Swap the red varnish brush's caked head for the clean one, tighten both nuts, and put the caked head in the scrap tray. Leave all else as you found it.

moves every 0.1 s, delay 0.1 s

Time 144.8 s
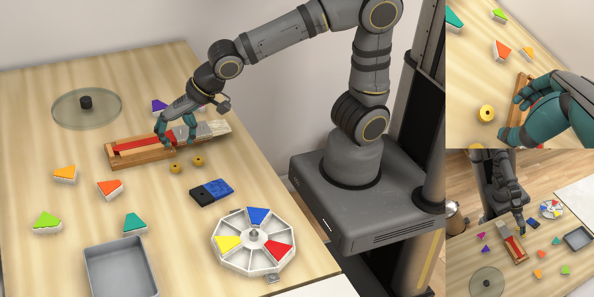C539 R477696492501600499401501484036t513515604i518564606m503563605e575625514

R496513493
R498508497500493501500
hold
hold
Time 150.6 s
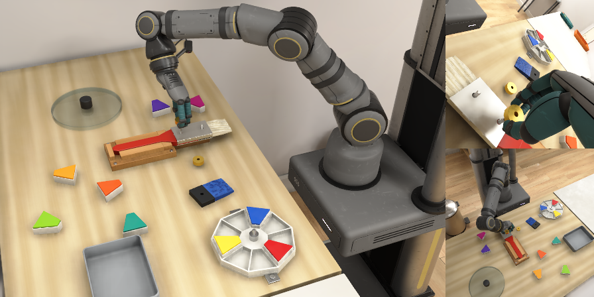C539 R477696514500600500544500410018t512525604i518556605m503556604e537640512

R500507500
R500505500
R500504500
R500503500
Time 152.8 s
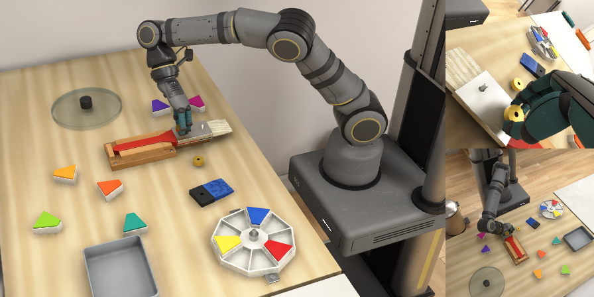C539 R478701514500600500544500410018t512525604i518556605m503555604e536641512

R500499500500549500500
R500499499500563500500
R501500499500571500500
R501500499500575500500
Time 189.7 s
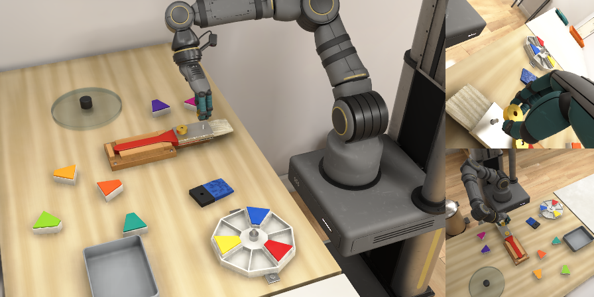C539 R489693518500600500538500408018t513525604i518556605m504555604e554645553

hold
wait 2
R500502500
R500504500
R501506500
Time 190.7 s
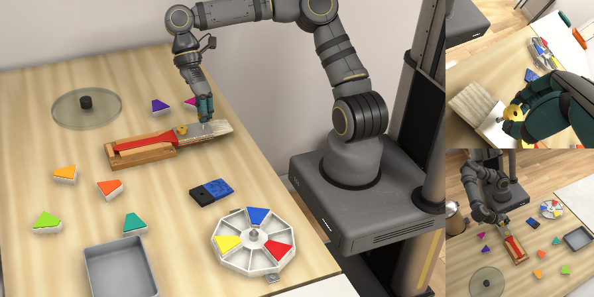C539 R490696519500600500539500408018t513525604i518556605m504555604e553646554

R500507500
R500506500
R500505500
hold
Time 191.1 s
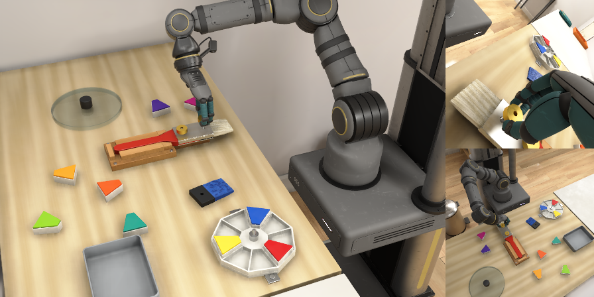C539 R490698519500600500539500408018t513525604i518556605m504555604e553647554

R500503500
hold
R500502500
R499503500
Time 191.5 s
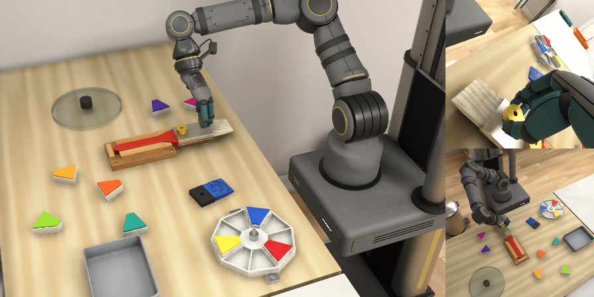C539 R490699519500600500539500408018t513525604i518556605m504555604e553647555

R499505500
R499507500
R500507500t502512497i498487496
R500506500
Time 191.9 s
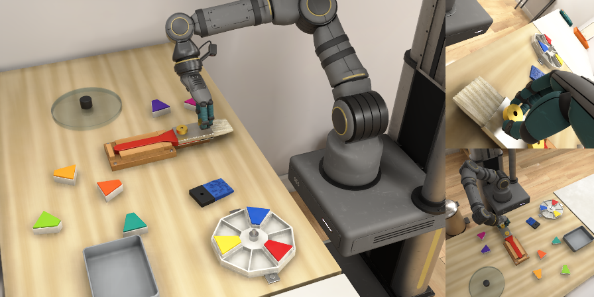C539 R490700519500600500539500408018t513525604i518556605m504555604e553647555

hold
hold
R499500500
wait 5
R500500500501514500500
R500499500501530501500
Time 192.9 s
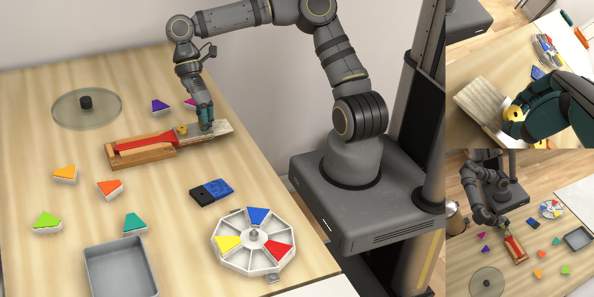C539 R490701519500600500540500408018t513524604i517555605m504554604e553648555

R500499500501550501500
R500499500500563501500
R500499500499572500500e560460463
R501500500499575500500t501514496i500489496
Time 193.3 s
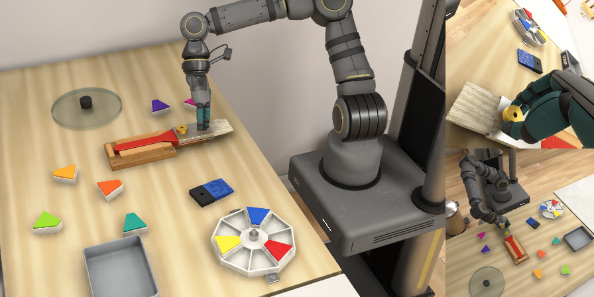C539 R490701519499600501500501400019t512524604i517555605m504554604e564642554

R500501500499574500500
R500503500500571500500
R500503500500565500500
R500503501500559500500
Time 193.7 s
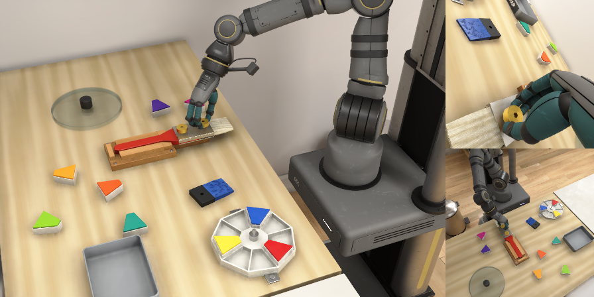C539 R490700518499600501430500429018t511524604i517554605m504555604e581630538

R500501500499554500500
R500500500499550501500t504514496
R499500499499549501500
R499500499500548501500
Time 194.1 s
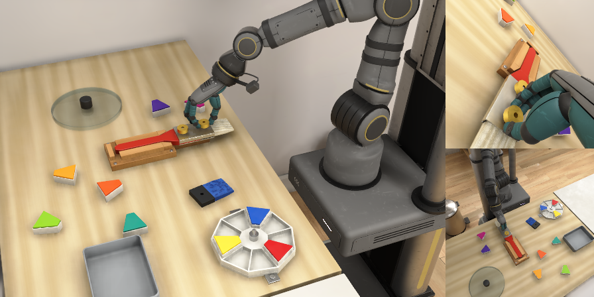C539 R491701519500600501402500482018t511524604i517555605m504555604e589627524

R499500499500549500500
R499500499500549501500
R499500499500550501500
R498500499500552501500
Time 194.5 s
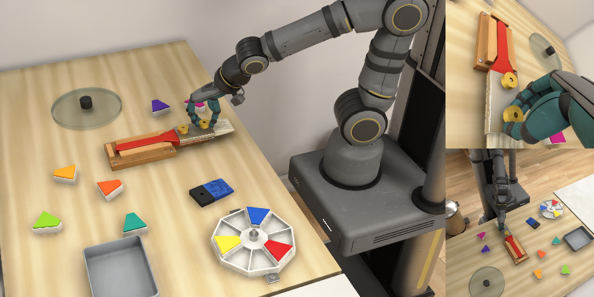C539 R491701518501600501403500526018t511524604i517555605m504555604e589626513

R498500499500557501500
R498500499500562501500
R498500499500568501500
R498500499500572501500
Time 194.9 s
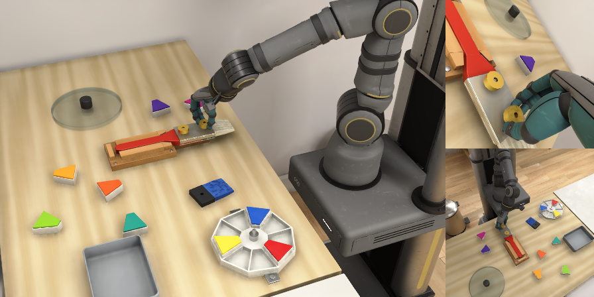C539 R491701518501600500432500573018t511524604i517555605m504555604e581625509

R498500500500575501500
R498500499501575501500t505514496
R499500499501569500500
R499500499501559500500t504510498i500492498
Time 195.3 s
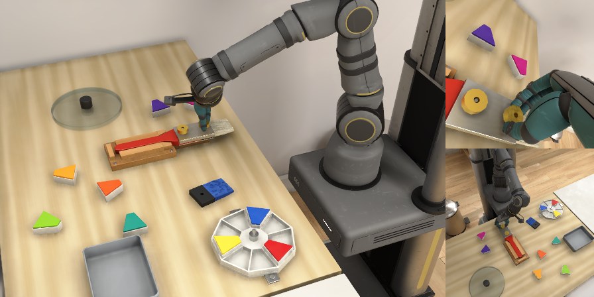C539 R490701518500600500500500600018t511524604i517555605m504555604e561627512

R500500499500540499500t500504499i500497499m500499500
R500500500500520500500t499499500i500501500m500501500
R500500500500495500500t499499500m500502500
R500500500500474500500t499498500i500501500m500502500
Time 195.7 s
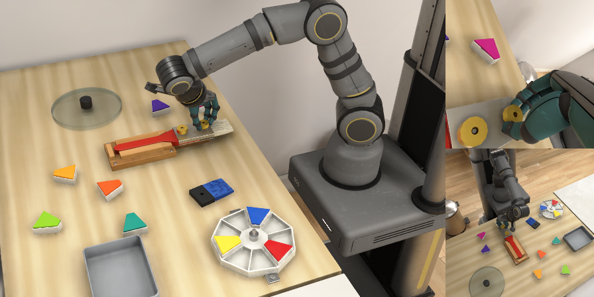C539 R490701518500600501558500581020t512523604i518556605m504555604e550632513

R500500500500453500500t500498500i500502500m500503500
R500500500500438499500t500493500i500506500m500506500
R501499500500428499500t501493500i500507500m500506501
R501499500500425499500m500505501
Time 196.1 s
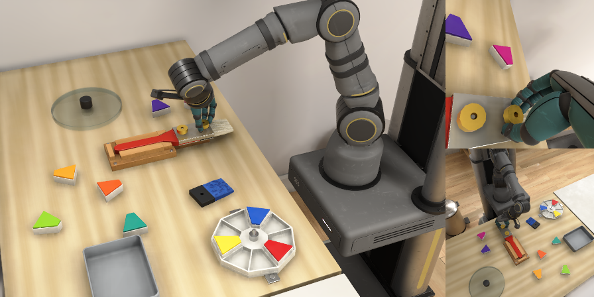C539 R490701518499600500525500597026t511520604i518559605m504559604e558628512

R501499500500426500500i500502500
R501500500501429500500
R500499500501435500500m500501500
R500499500501441500500
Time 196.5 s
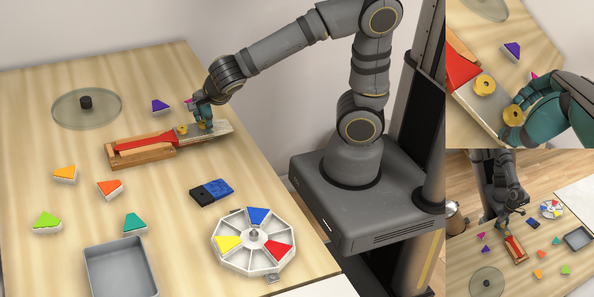C539 R490701518500600500449500586036t512515604i518564605m504563605e578625510

R499499500500446501500
R499499501500449501500t501500500
R499499501500450501500
R499499501500451500500
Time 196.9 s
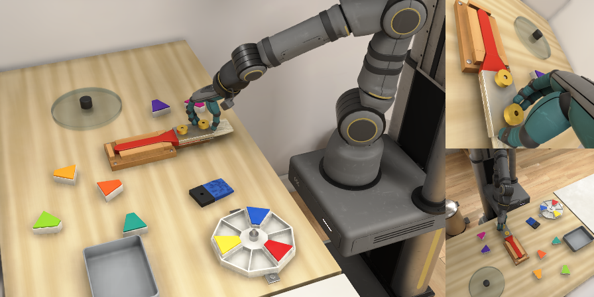C539 R491701518500600500409500542037t512515604i518564605m504564605e588626511

R499499501501451500500
R499500501501451500500
R499500502500450500500e489504537
R499500501500449500500
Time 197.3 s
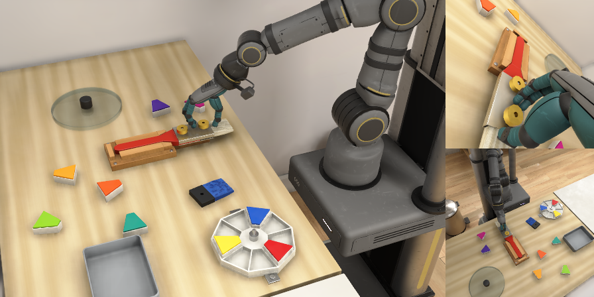C539 R491701518500600500400500491037t513515604i518564605m504564605e589626520

R499500501500445500500
R499500501500441500500e464502520
R499499501500441501500
R499498501500443501500
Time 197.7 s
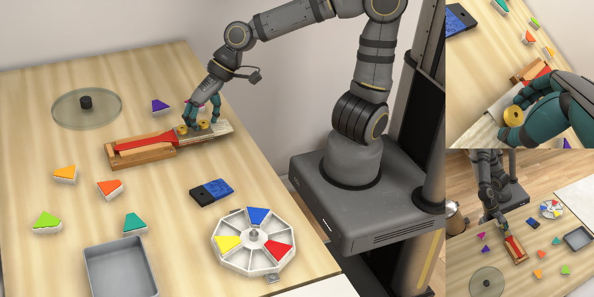C539 R491701518501600500420501439037t513515604i518564605m504564605e582627529

R499499501500445501500
R499501501500441500500
R499503502501435499500t500502500i500498500m500498500
R499504501501436499500t500508500i500493500m500492500
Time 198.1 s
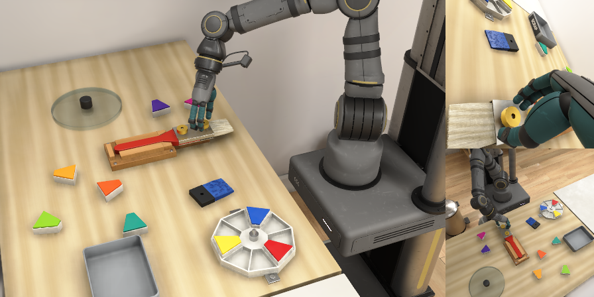C539 R490700518499600500470500405037t513515604i518564605m504564605e571631539

R499503501501443499500t500512500i500488500m500488500
R499502500501460499500t500503500i500499500m500499500
Rt500508498i500495499m500498499
Rt501512496i500493497m500498498
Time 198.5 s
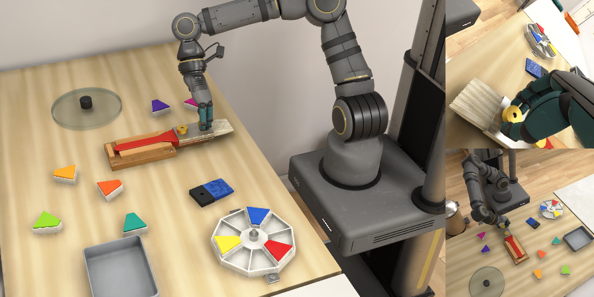C539 R490701519499600500527500404021t513522604i518557605m504556605e556642550

Rt501516495i500488497m500494498
Rt501514496
hold
R500499500500501500500
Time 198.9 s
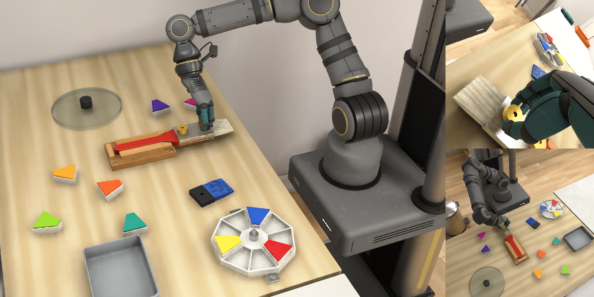C539 R490701519500600501539501408018t513525604i518556605m503555604e554643551

R500499500500512500500e510492496
R500499500499527500500
R500499500499546500500
R500499499499560500500e548466468
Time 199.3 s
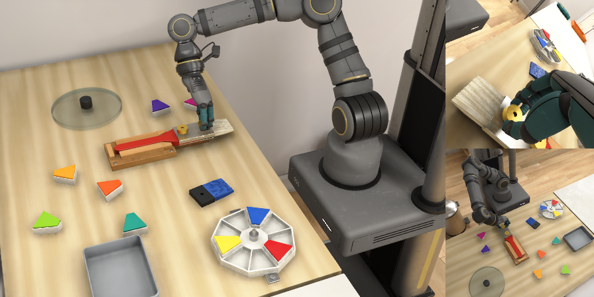C539 R490701519500600501530501405018t512525604i518556605m503555604e556642550

R500499500500566500500
R500500500500566500500e546465442
R500502500500564499500t504514496e544476453
R500503501500564499500e544487467
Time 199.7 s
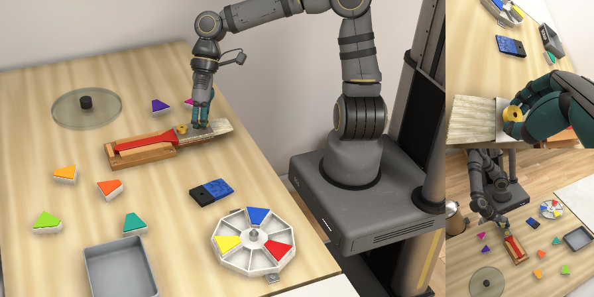C539 R490700519499600500476500403018t511525604i519555605m503555604e571631539

R500503501500563500500
R500500501500560501500
R500499500500556501500
R500499500500552501500
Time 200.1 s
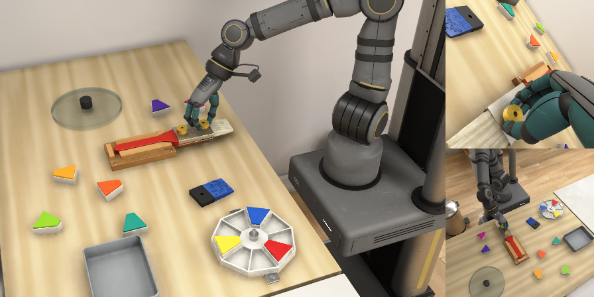C539 R490701519501600501416501447018t512525604i519556605m503555604e584627529

R499500500500550501500
R499500500500549501500t505514496
R499500500500549501500
R499500499499549501500
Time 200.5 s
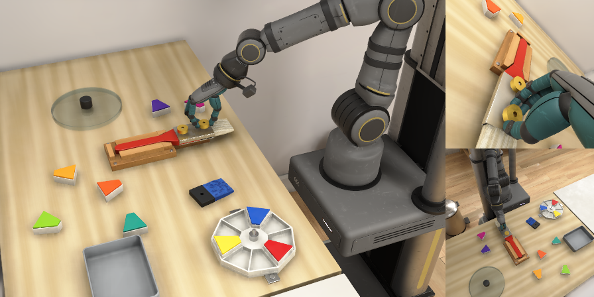C539 R491701519500600501400500498018t512525604i519556605m503555604e590626519

R498500499500549501500
R498500499500550501500
R498500499500553501500
R498499499500558501500
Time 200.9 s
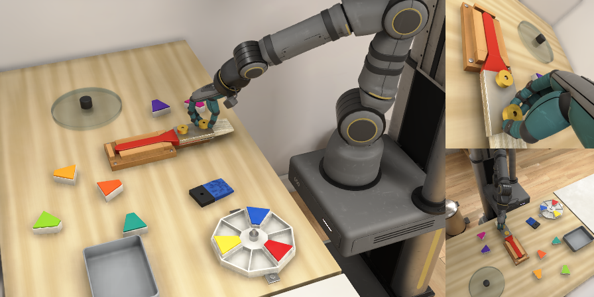C539 R491701519501600500412500548018t513525604i519556605m503555604e588626510

R498499500500564501500
R498499500500570501500
R498500500500574501500
R498500500500576500500
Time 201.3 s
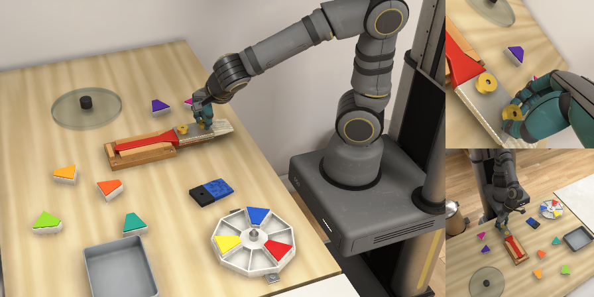C539 R490701518500600500458500591018t514525604i519556605m503555604e575625510

R499500500501574500500
R500500500501566499500
R500500499501553499500t502508498i499493498m500499500
R500500500500534499500t500501500i500499500
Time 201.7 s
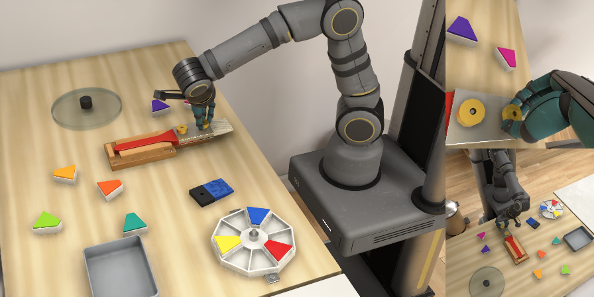C539 R490701518499600500534500594018t514525604i519556605m503554604e555629513

R500500500500512500500t500499500i500501500m500501500
R500500500500488500500t500499500i500502500m500502500
R500500500500467500500t500498500i500502500m500503500
R500500500500448500500t500498500i500503500m500503500
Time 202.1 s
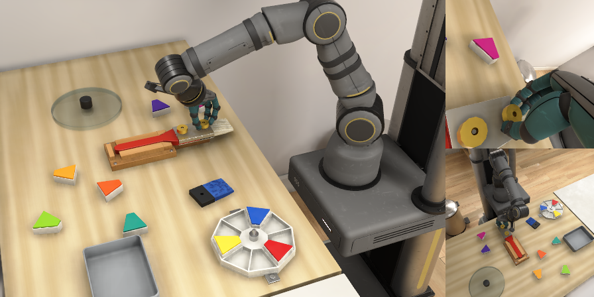C539 R490701518500600500558500581021t513523604i519557605m503555604e550632514

R500499500500435500500t500493500i500506500m500507500
R501499500500427500500t500493500
R501499500500425500500i499503500m500505501
R501500499501426500500i499501500
